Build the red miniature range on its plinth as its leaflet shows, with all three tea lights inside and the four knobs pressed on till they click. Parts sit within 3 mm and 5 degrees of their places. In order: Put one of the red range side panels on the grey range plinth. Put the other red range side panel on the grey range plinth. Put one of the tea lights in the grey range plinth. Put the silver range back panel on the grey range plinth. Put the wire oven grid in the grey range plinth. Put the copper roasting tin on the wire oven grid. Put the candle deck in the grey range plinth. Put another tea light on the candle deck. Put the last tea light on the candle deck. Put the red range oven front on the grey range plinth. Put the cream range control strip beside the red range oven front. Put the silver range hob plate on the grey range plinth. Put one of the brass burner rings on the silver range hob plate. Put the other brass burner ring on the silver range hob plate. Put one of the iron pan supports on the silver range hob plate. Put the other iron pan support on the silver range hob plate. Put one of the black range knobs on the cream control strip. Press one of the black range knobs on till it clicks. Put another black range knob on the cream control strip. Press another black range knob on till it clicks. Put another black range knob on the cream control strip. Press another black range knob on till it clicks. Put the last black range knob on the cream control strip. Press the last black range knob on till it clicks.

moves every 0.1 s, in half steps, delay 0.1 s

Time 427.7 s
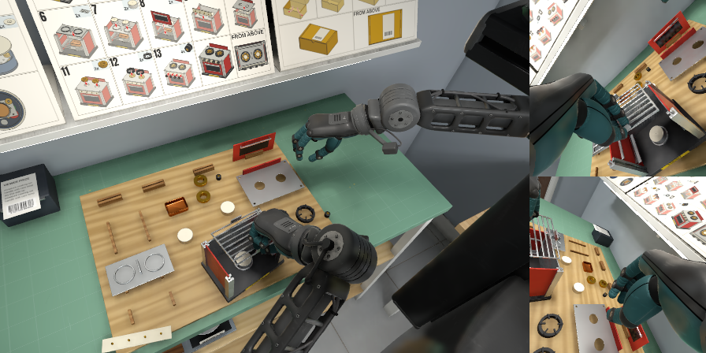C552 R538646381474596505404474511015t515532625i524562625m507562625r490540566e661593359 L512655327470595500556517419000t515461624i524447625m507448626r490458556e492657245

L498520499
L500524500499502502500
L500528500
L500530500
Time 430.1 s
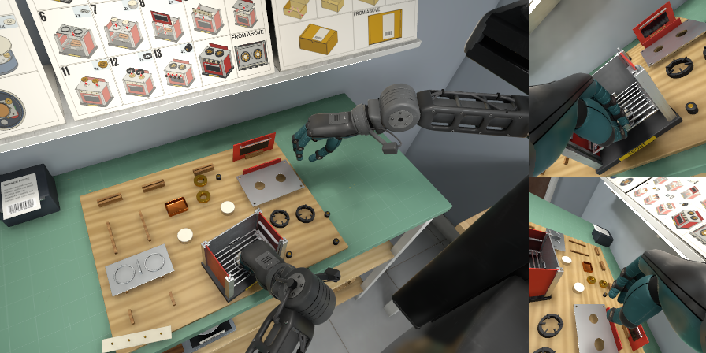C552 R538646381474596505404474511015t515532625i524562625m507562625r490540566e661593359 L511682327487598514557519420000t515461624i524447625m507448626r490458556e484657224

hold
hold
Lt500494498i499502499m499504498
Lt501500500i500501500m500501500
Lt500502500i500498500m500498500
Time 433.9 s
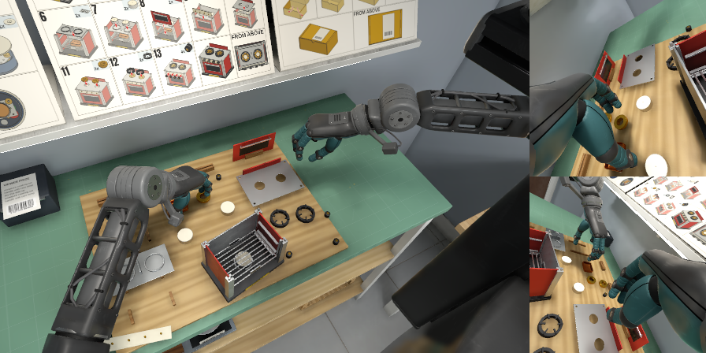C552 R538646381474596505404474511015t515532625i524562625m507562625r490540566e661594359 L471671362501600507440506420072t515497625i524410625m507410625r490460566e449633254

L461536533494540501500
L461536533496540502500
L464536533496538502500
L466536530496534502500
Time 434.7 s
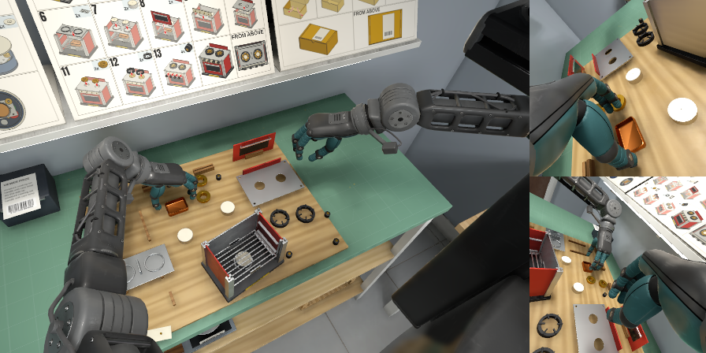C552 R538646381474596505404474511015t515532625i524562625m507562625r490540566e661594359 L459686372503600501412503453072t515497625i524410625m507410625r490460566e458623280

hold
hold
hold
hold
L500510500
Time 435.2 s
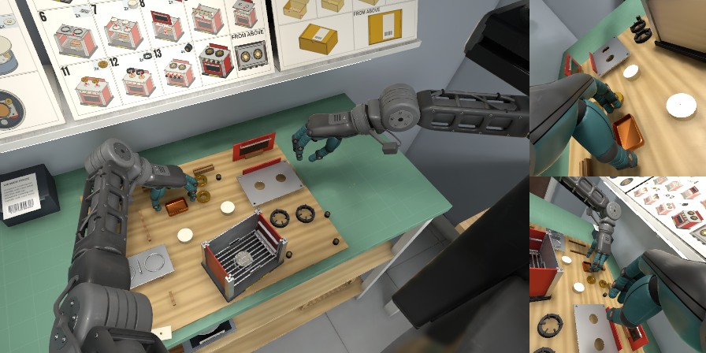C552 R538646381474596505404474511015t515532625i524562625m507562625r490540566e661594359 L459686372502600501412502453072t515497625i524410625m507410625r490460566e458623280

L502518501500502500500
L503522502
L503516502
L500516500
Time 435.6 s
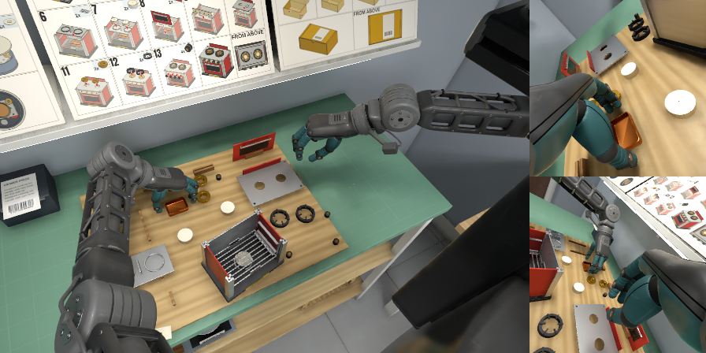C552 R538646381474596505404474511015t515532625i524562625m507562625r490540566e661594359 L459690373502600501411503454072t515497625i524410625m507410625r490460566e460623282

L500514500
L500510500
hold
hold
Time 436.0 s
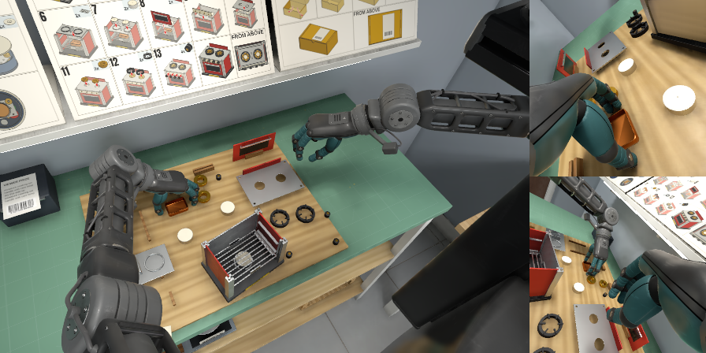C552 R538646381474596505404474511015t515532625i524562625m507562625r490540566e661594359 L460692373502600501411503454072t515497625i524410625m507410625r490460566e460623283

L500500500t500496500i500506500m500505500
hold
Lt500496500i500505500m500505500
Lt500496500i500505500m500505500
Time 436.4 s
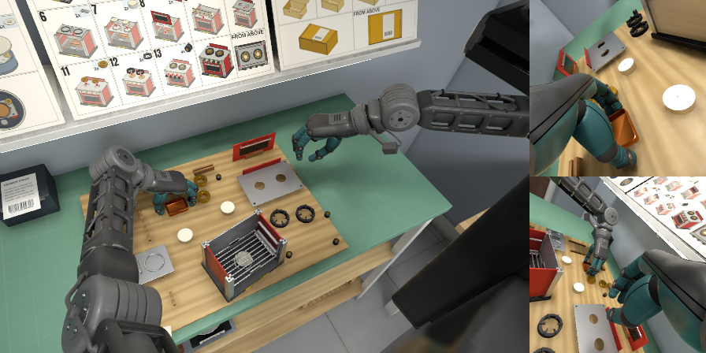C552 R538646381474596505404474511015t515532625i524562625m507562625r490540566e661594359 L459692373502600501411502454064t515494624i524416625m507415625r490460566e460623283

Lt500496500i500505500m500505500
Lt500496500i500505500m500505500
Lt500495500i500505500m500505500
Lt500495500i500505500m500505500
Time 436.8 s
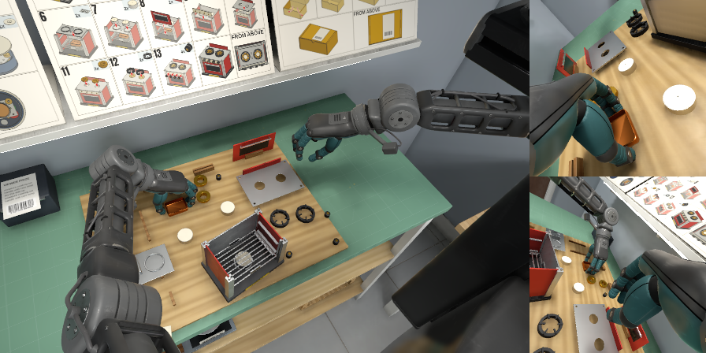C552 R538646381474596505404474511015t515532625i524562625m507562625r490540566e661594359 L459692373502600501411502454053t515490624i524422625m507421625r490460566e460623283

Lt500495500i500505500m500505500
Lt500498500i500501500m500501500
Lt500495500i499501500r500500498
Lr500500497
Lt500494500i500502500m500502500r500500497
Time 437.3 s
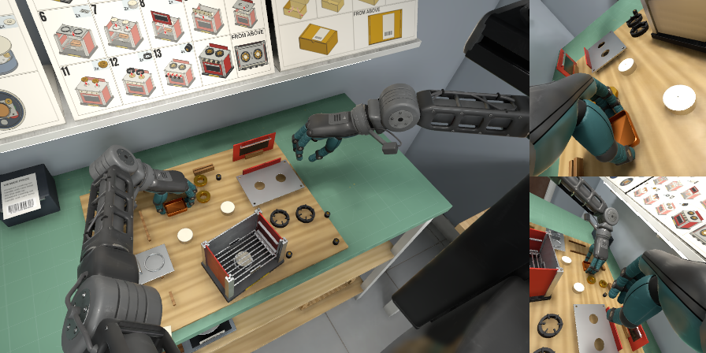C552 R538646381474596505404474511015t515532625i524562625m507562625r490540566e661594359 L459692373502600501411502454051t515490625i524423626m507423625r490460565e460623283

Lr500499498
hold
hold
hold
Li500503499m500503499r500500499
L501502498
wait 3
L500486500
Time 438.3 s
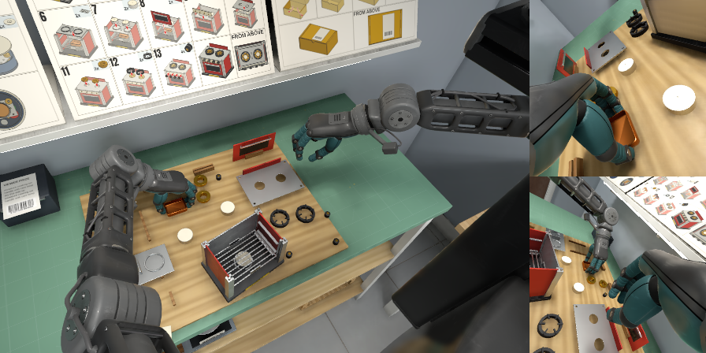C552 R538646381474596505404474511015t515532625i524562625m507562625r490540566e661594359 L460692373502600501411502454051t515489625i524424625m507423625r490459561e460623282

L500468500
L504456498
L511452491501498498500
L528446478501496498500
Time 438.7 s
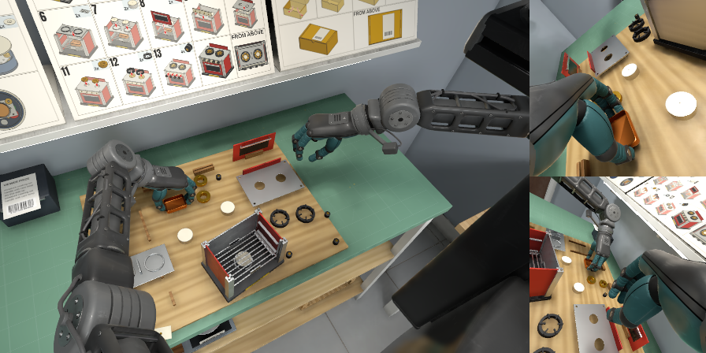C552 R538646381474596505404473511015t515532625i524562625m507562625r490540566e661594359 L460685372502600501411502454051t515489625i524424625m507423625r490459561e457624278

L543436465500494500500
L555430456498494499500e465516432
L561428450500492497500e466510438
L567432445500492497500
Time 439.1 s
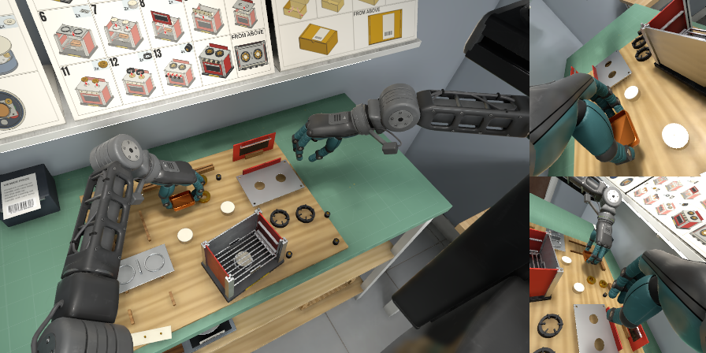C552 R538646381474596504404474511015t515532625i524562625m507562625r490540566e661593359 L469672365502600501413502450051t515489625i524424625m507423625r490459561e450628265

L574444440501492498500
L580460437501494498500
L583474434500494497500
L584488432498494499500t502495499i499502500
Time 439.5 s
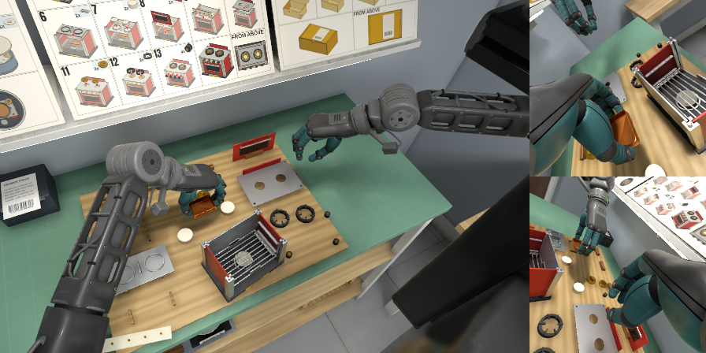C552 R538646381474596504404474511015t515532625i524562625m507562625r490540566e661593359 L485662352502600502416503446051t515489625i524424625m507423625r490459561e447631253

L583500430498492499500
L580520435500492497500
L571538443501492498500
L544556463500494500500t499495500
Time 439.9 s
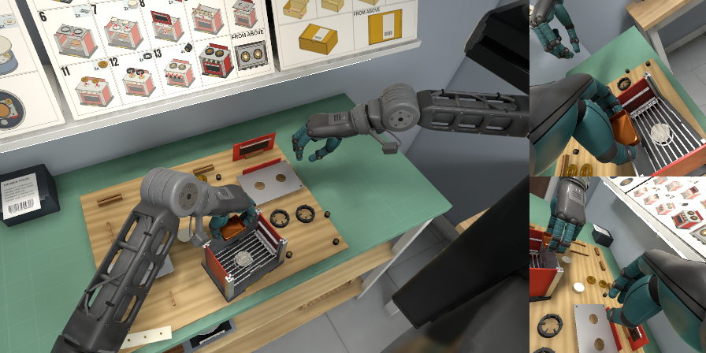C552 R538646381474596504404474511015t515532625i524562625m507562625r490540566e661593359 L501664338503600501419503441051t517489624i524423625m507423625r490459561e448636243

L519564484500496500500
L501558498
L500544500
L500522500500500500500
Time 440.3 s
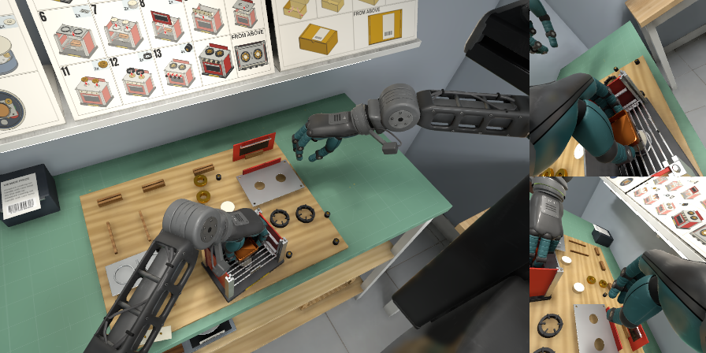C552 R538646381474596505404474511015t515532625i524562625m507562625r490540566e661593359 L505675335503600502421503439051t516489624i523423625m507423625r490459561e451638239

L500508500
hold
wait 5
L500506500498498499500
L500512500497498498500
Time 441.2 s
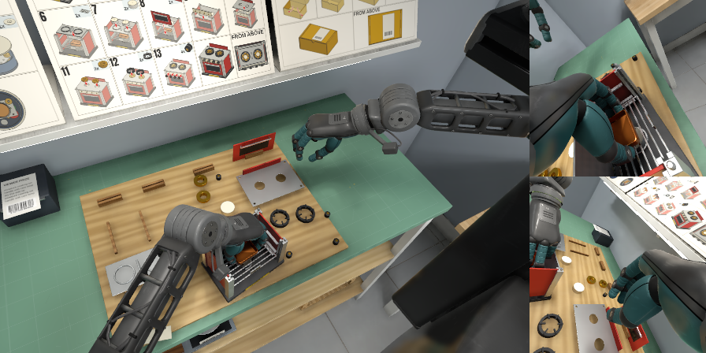C552 R538646381474596505404474511015t515532625i524562625m507562625r490540566e661593359 L505677335503600502421503438051t516489624i523423625m507423625r490459561e451639239

L500516500
L500514500
L500514500
L500514500
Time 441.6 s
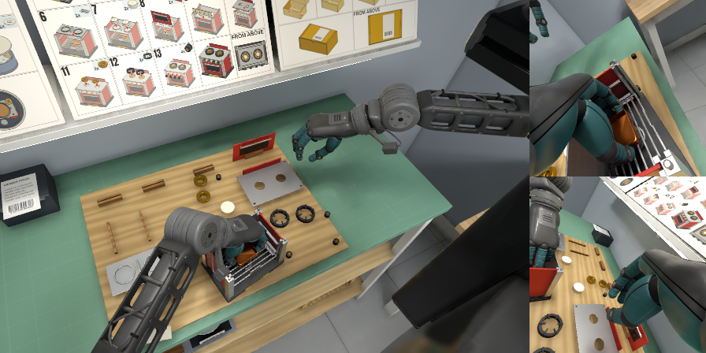C552 R538646381474596505404474511015t515532625i524562625m507562625r490540566e661593359 L505680335504600500422503438051t516489624i523423625m507423625r490459561e452639239

hold
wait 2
Lt499497500i500501500m500501500
Lt501500500i500501500m500501500
Lt500502500i500498500m500498500
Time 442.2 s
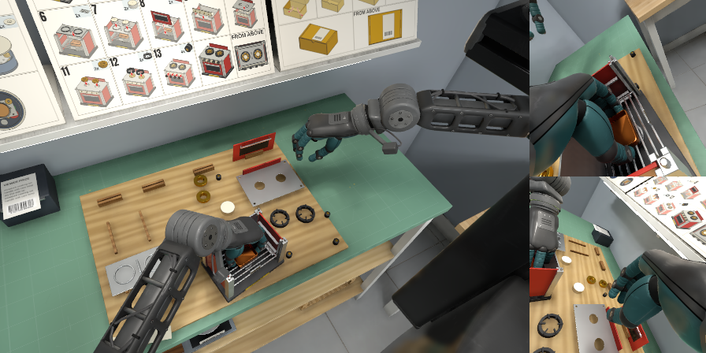C552 R538646381474596505404474511015t515532625i524562625m507562625r490540566e661593359 L505681335504600500422503438051t515489624i524423625m507423625r490459561e452640239

Lt500504500i500496500m500496500
Lt500507500i500490500m500489500r500500501
Lt500507500m500491500r500501503
Lt499506500r500501504
